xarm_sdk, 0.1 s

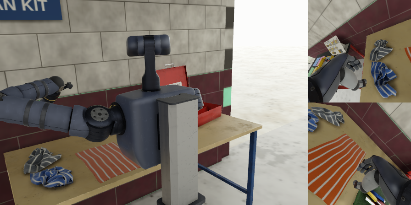R 435 -106 157, 0 0 -100, 99 14 0, 32, tips 15 24 124, 21 70 125, 4 71 125, -13 71 121, -28 73 109. L 498 307 322, 1 1 -100, -87 -49 -1, 38, tips 15 -20 125, 21 -73 126, 4 -73 125, -12 -74 122, -28 -76 109. Base. Camera -733 539 697, 79 -56 -25, -58 -81 -4
right.set_servo_cartesian([434.8, -106.3, 157.1, 179.9, 0.0, 98.3])
right.set_gripper_position(283)
right.move_thumb(15.1, 23.5, 124.0)
right.move_index(21.0, 70.4, 125.2)
right.move_middle(3.8, 70.6, 125.2)
right.move_ring(-12.6, 70.7, 121.3)
right.move_little(-27.9, 72.6, 109.0)
left.set_servo_cartesian([497.6, 307.5, 322.5, -179.5, 0.2, -60.4])
left.set_gripper_position(337)
left.move_thumb(15.1, -20.3, 124.5)
left.move_index(20.9, -73.3, 125.7)
left.move_middle(4.1, -73.3, 125.4)
left.move_ring(-12.4, -73.6, 121.7)
left.move_little(-27.5, -76.4, 109.1)
base.move(0.0, 0.0, 0.0)

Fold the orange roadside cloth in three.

right.set_servo_cartesian([430.0, -105.8, 142.0, 179.9, 0.0, 100.3])
right.set_gripper_position(280)
right.move_thumb(15.2, 23.4, 124.0)
right.move_index(21.0, 70.6, 125.4)
right.move_middle(3.8, 71.3, 125.5)
right.move_ring(-12.6, 70.6, 121.3)
right.move_little(-27.8, 72.4, 109.0)
left.set_servo_cartesian([491.7, 273.7, 290.3, -179.8, -0.2, -68.9])
left.set_gripper_position(295)
left.move_thumb(15.1, -23.3, 124.5)
left.move_index(21.0, -70.6, 125.7)
left.move_middle(4.1, -70.3, 125.4)
left.move_ring(-12.5, -70.7, 121.7)
left.move_little(-27.5, -73.0, 109.0)
